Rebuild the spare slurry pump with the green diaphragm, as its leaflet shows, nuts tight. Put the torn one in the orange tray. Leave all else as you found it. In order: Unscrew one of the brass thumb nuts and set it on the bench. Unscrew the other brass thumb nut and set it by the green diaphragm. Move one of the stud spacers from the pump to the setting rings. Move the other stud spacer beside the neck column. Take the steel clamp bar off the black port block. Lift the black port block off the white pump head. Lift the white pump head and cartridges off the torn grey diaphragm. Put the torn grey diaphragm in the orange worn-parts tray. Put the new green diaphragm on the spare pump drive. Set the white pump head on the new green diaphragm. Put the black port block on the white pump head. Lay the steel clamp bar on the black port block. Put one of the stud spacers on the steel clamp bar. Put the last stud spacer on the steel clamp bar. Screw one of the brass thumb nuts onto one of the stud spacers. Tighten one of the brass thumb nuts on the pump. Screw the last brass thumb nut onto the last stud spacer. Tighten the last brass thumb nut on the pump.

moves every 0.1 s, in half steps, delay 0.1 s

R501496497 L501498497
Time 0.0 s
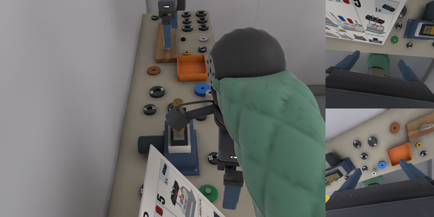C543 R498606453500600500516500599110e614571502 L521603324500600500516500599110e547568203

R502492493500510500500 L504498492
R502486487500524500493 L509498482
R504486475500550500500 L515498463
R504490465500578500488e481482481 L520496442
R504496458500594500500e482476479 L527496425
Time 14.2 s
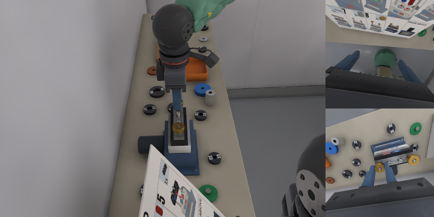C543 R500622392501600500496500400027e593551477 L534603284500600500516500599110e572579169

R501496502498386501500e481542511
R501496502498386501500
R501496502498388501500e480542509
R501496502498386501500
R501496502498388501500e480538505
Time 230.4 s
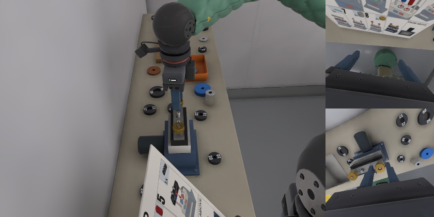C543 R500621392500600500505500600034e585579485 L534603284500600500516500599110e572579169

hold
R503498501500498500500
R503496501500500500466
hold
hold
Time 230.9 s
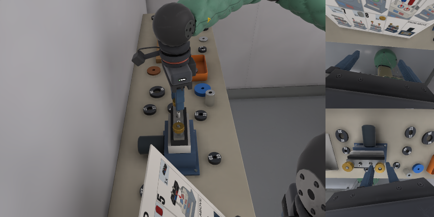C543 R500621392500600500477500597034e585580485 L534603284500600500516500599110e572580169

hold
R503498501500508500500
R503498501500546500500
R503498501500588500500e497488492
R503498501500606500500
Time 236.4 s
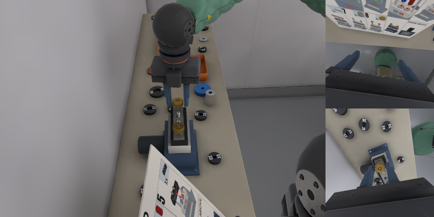C543 R500622392500600500600500495034e588568483 L534603284500600500516500599110e572580169

R503496501500390500500
R503498501500388500500e482530498
R503500501500390500500
R503498501500388500500e485530499
R503498501500388500500
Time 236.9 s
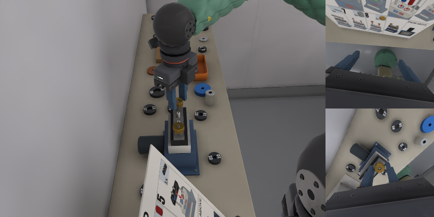C543 R500622392500600501564500577034e586575485 L534603284500600500516500599110e572580169

R503496501500390500500e486526496
R503498501500398500500
R503496501500436500500
hold
hold
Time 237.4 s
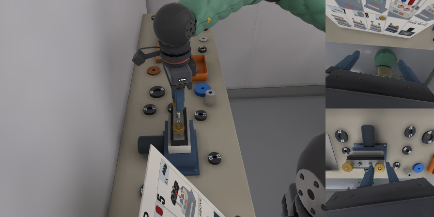C543 R500622392500600500477500597034e585581485 L534603285500600500516500599110e572580169

R503498501500500500466
hold
hold
hold
R503498501500508500500
R503498501500546500500e495492493
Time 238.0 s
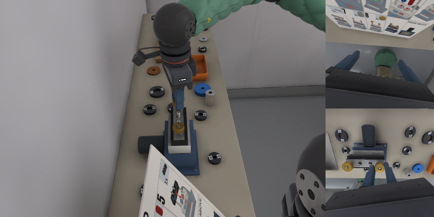C543 R500622392500600501477499597027e585581485 L534603284500600500516500599110e572580169

R503498501500588500500
R503498501500606500500e499480492
R503498501500608500500
R503498501500612500500
R503498501500614500500e499482492
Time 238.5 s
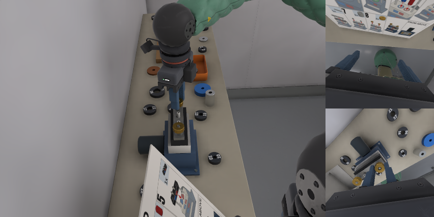C543 R500622392500600501550499587027e586576485 L534603284500600500516500599110e572579169

R503498501500610500500
R503498501500610500500e500478489
R503498501500612500500
R503498501500610500500e500478489
R503498503500608500500
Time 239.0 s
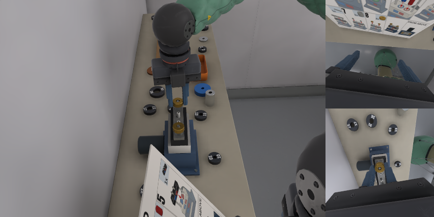C543 R500622392500600500600500510027e588569483 L534603285500600500516500599110e572580169

R503498503500610500500
R503498503500612500500e498474484
R503498501500612500500
R503498501500612500500
R503498501500610500500e500472481
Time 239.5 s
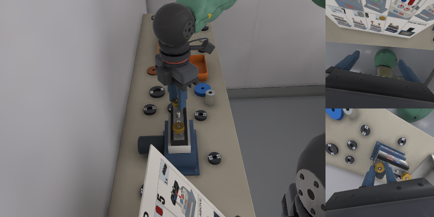C543 R500622392500600500550500413027e590562481 L534603284500600500516500599110e572579169

R503498501500610500500
R503498501500612500500e499470479
R503498501500610500500
R503498501500610500500e500466477
R503498501500610500500
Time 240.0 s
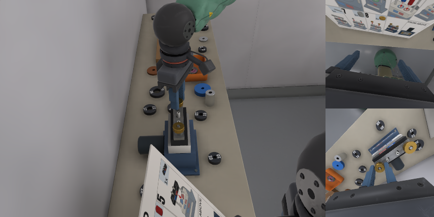C543 R500622392500600500449500414027e593552478 L534603285500600500516500599110e572579169

R503498501500610500500
R503498501500610500500e502464470
R503498501500612500500
R503498501500610500500
R503498501500602500510e500464464
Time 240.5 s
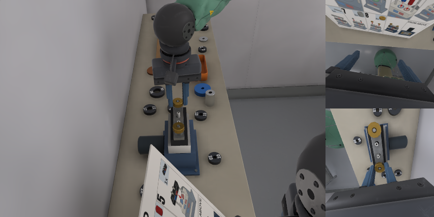C543 R500622392500600500400500501027e597541471 L534603285500600500516500599110e572580169

R503498501500564500507
R503498501500522500500
hold
hold
hold
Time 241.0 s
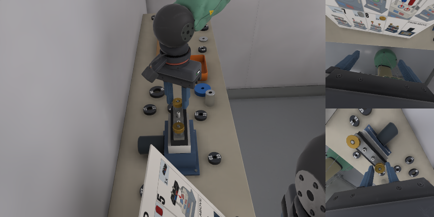C543 R500622392500600500413500549034e598535467 L534603284500600500516500599110e572580169

hold
hold
hold
R501498502500454500500
R501496502500406500500
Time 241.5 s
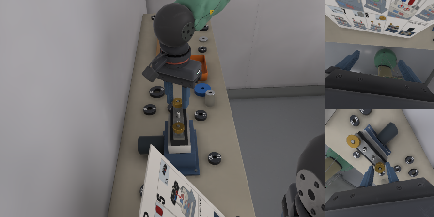C543 R500622392500600500412500548034e598535467 L534603284500600500516500599110e572580169

R501498504500390500500e473552525
R503498501500388500500
R504498501500392500500
R504498501500392500500e477546514
R503498501500390500500
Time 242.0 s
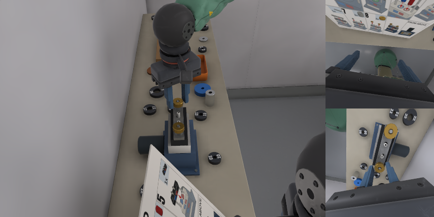C543 R500622392500600500411500454034e595547475 L534603285500600500516500599110e572579169

R503496501498388501500e477544512
R501498502500390500500
R503498501500392500500
R503498501500392500500e479540507
R503498501500390500500
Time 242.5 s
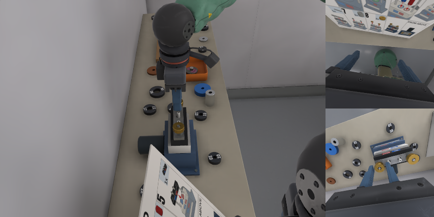C543 R500622392500600500494500400034e592557480 L534603285500600500516500599110e572579169

R503498501498388501500e480536503
R503498501500390500500
R503498501500390500500
R503498501500390500500e482534502
R503498503500388500500
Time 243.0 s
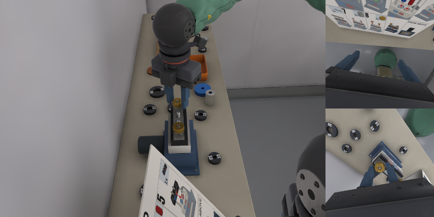C543 R500622392500600500589500454034e589566482 L534603284500600500516500599110e572579169

R503496501500390500500e484532502
R503498501499388498500
R503498501500392500500e485530499
R503500503500390500500
R503496501500390500500e484528497
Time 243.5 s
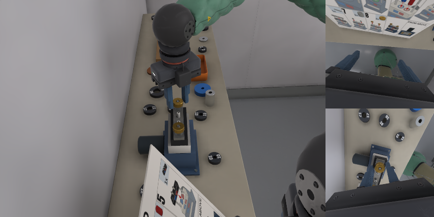C543 R500622392500600501584500554034e587573484 L534603285500600500516500599110e572579169

R503498501500390500500
R503498501500398500500e483526495
R503498501500436500500
hold
hold
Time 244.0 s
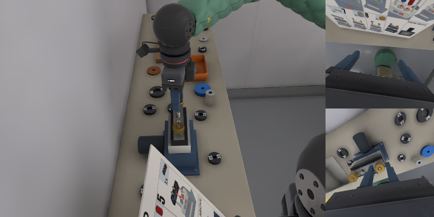C543 R500622392500600500520500598034e585579485 L534603285500600500516500599110e572579169

R503498501500500500466
hold
hold
hold
R503496501500508500500
R503496501498546501500
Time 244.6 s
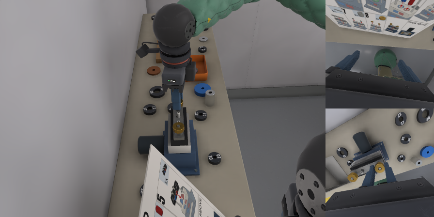C543 R500622392500600501519499598027e585579485 L534603285500600500516500599110e572579169

R503496501498588501500e497486492
R503496501500606500500
R503496501500612500500e499480490
R503496501500610500500
R503496501500612500500e500478489
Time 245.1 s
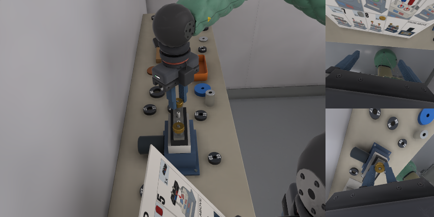C543 R500622392500600500581500559027e586574484 L534603285500600500516500599110e572579169

R503496501500612500500
R503496501500612500500e498480488
R503496501500612500500e500476487
R503496501500610500500
R501496502500610500500e499476485
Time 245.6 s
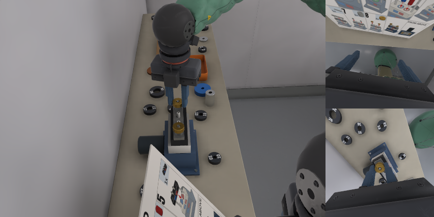C543 R500622392500600500591500458027e589567483 L534603285500600500516500599110e572580169

R501496502500610500500
R501496502500608500500e498474484
R501496502500610500500
R501496502500610500500e500470481
R501496502500612500500
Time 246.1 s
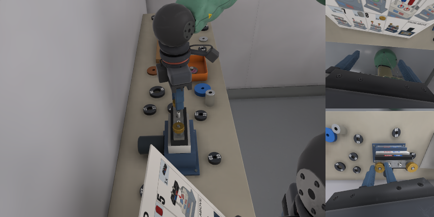C543 R500622392500600500521500402027e591559480 L534603285500600500516500599110e572579169

R501498502500610500500
R501498502500612500500e500466475
R501498502500612500500
R501498502502610499500
R501498502502610499500e499464468
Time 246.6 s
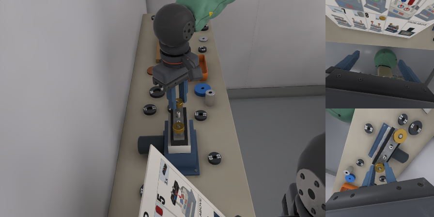C543 R500622392500600499425500434027e594549476 L534603285500600500516500599110e572579169

R501498502500610500500
R501498502500608500500
R501498502500602500510e499462462
R501496502500566500507
hold
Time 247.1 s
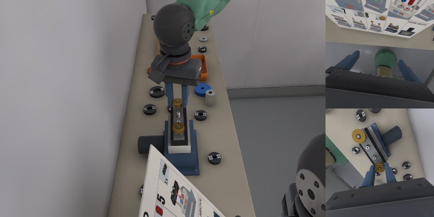C543 R500622392500600500408500539027e598537469 L534603285500600500516500599110e572580169

R503498503500504500500
hold
hold
R503496501
hold
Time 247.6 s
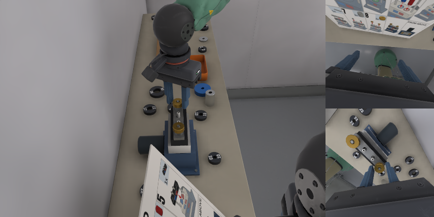C543 R500622392500600500413500548034e598536468 L534603285500600500516500599110e572579169

hold
R503498501500452500500
R503498501500406500500
R503500503500392500500
R503498503500392500500e475546519
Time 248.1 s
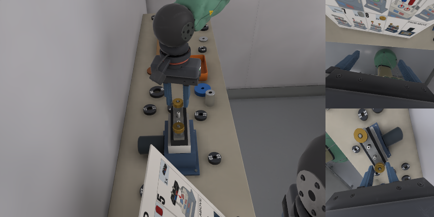C543 R500622392500600500401500515034e597541471 L534603284500600500516500599110e572579169

R503496501500388500500
R502496499500388500500
R503500501500388500500e479546514
R503498501498390501500
R503496501498390501500
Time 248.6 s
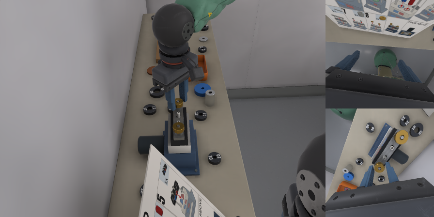C543 R500622392500600500437500423034e593552477 L534603284500600500516500599110e572579169

R503498503500390500500e480540509
R503500503501388502500
R504498501500390500500e480536505
R502498499500390500500
R503496501498390501500e482534504
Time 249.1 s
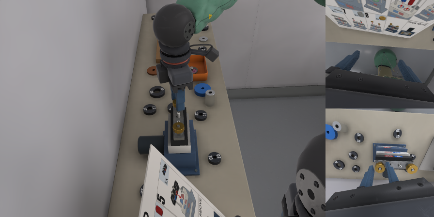C543 R500622392500600500526500403034e590561481 L534603285500600500516500599110e572580169

R503498501498390501500
R503496503500392500500
R503500501500390500500e481534500
R501498502500390500500
R503498501500390500500e482530498
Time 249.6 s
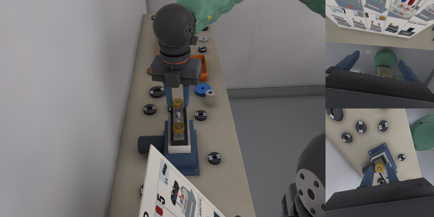C543 R500622392500600500599500484034e588569483 L534603285500600500516500599110e572579169

R503498501500392500500
R503498501500390500500e485530499
R503498501500388500500
R503496501500390500500e484528497
R503498501500398500500
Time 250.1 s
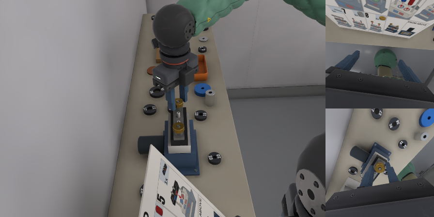C543 R500622392500600500564500577034e586576485 L534603285500600500516500599110e572580169

R503498501500438500500
R503498501500478500500
hold
R503498501500500500466
hold
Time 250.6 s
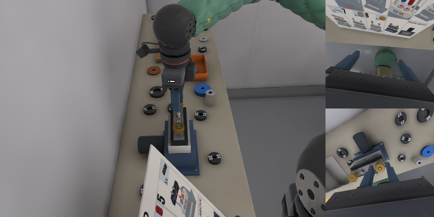C543 R500622392500600500519500598034e585580485 L534603284500600500516500599110e572579169

hold
hold
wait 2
R503498501498508501500
R503498501498544501500e495492493
R503498501500582500500
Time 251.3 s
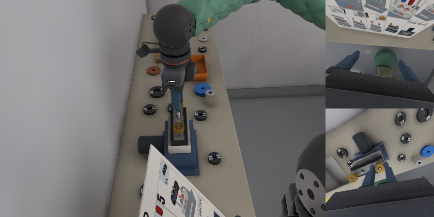C543 R500622392500600501522499598027e585580485 L534603285500600500516500599110e572579169

R503498501500598500500
R503498501500604500500e499482490
R503498501500604500500
R503498501500604500500e499482490
R503498501500606500500
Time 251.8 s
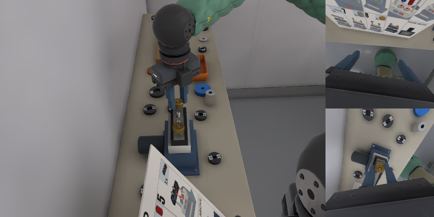C543 R500622392500600500584500554027e587574484 L534603285500600500516500599110e572580169

R503498501500604500500e499480490
R503498501500604500500
R503498501500604500500e500478487
R503498501500602500500
R503498501500604500500
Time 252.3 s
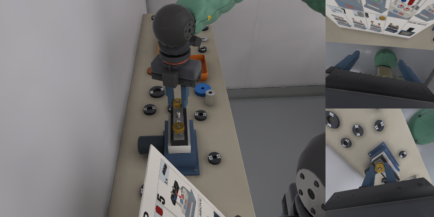C543 R500622392500600500587500451027e589567483 L534603285500600500516500599110e572579169

R503498501500604500500e499476485
R503498501500604500500
R503498501500604500500
R503498501500604500500e498472482
R503498501500604500500
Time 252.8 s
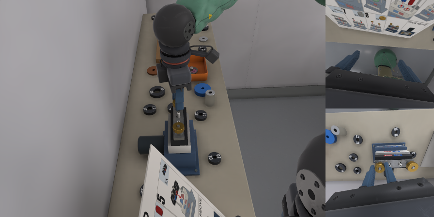C543 R500622392500600500508500400027e591560481 L534603284500600500516500599110e572580169

R503498501500604500500
R501498502500606500500e500470477
R501498502500602500500
R503498501500604500500
R503498501500602500500e499468473
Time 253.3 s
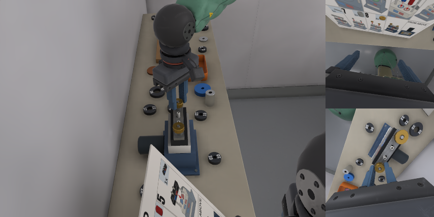C543 R500622392500600500428500431027e594550476 L534603285500600500516500599110e572580169

R503498501500604500500
R503498501500600500500
R501498502500564500500
R501496504500524500500
hold
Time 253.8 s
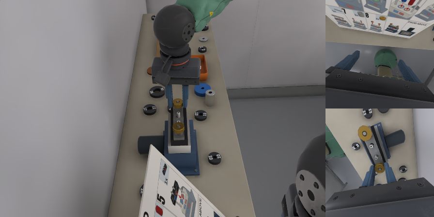C543 R500622392500600500401500516027e596541471 L534603284500600500516500599110e572580169

hold
R503496503500530500500e492490484
R503496503500556500500
R503496501500542500500
hold
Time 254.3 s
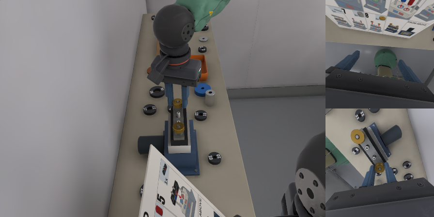C543 R500622392500600500407500538027e597538470 L534603285500600500516500599110e572579169

hold
R503496501500502500515
hold
hold
hold
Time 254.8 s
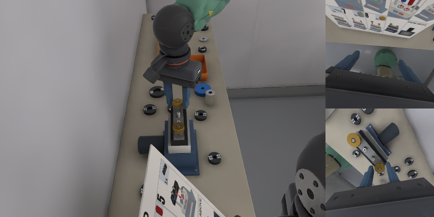C543 R500622392500600500410500544035e597537469 L534603285500600500516500599110e572579169

hold
hold
R501488502
R503474501
R507450502
R513432502500500500508
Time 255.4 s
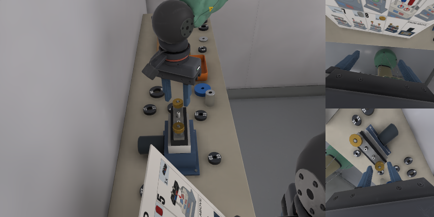C543 R500620392500600500411500545042e598537469 L534603285500600500516500599110e572579169

R532422501
R551422501500498500518
R568430501e544474510
R577438501500500500508
R575448501
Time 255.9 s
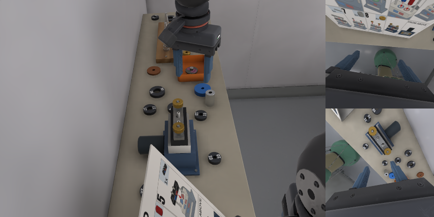C543 R510601392500600500410500544060e609530471 L534603285500600500516500599110e572579169

R566456502
R547468500
R528480501
R515490501
R507496502500500500503
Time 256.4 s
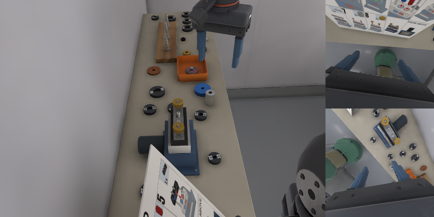C543 R525591392500600500410500544068e620526475 L534603284500600500516500599110e572580169

hold
hold
hold
hold
hold
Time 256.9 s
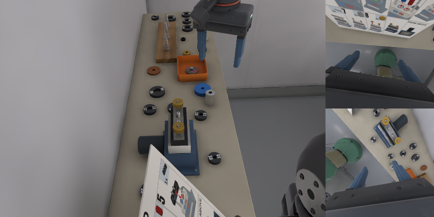C543 R525591392500600500410500544071e620526475 L534603285500600500516500599110e572579169

hold
hold
hold
hold
hold
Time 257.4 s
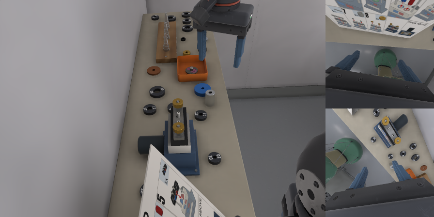C543 R525591392500600500410500544071e620526475 L534603285500600500516500599110e572580169

done
